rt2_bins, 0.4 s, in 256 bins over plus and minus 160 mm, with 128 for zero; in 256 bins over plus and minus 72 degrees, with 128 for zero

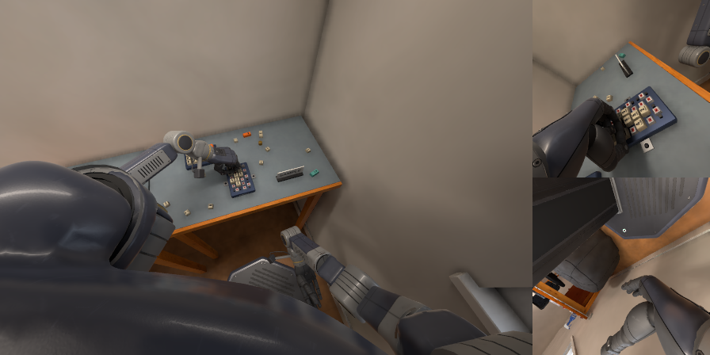R 107 -149 656, -73 -62 27, -19 -19 -96, 96, tips 15 -12 123, 21 106 124, 4 106 125, -13 107 122, -28 104 102. L 415 289 827, 1 0 -100, -65 76 -1, 0, tips 17 -40 105, 20 -51 106, 7 -43 74, -10 -40 66, -21 -39 60. Base. Camera 94 24 1438, 49 18 -86, 34 -94 0

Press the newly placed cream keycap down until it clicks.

0 127 128 128 128 128 128 0 128 128 128 128 128 128 128 128 128 128 128 128 128 128 128 127 128 119 128 128 128 255 128 128 128 128 128 128 128 128 128 128 128 128 128 128 128 128 128 128
